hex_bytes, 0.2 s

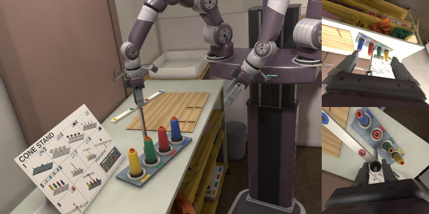R -163 517 1201, 0 100 0, 32 0 -95, 38. L 202 500 1110, -58 80 14, -24 -1 -97, 94. Base. Camera 795, -6 42 91, 99 13 0

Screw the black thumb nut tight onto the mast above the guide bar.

7FB7FD8007FA7FE2BD987800800800800800800000800800800
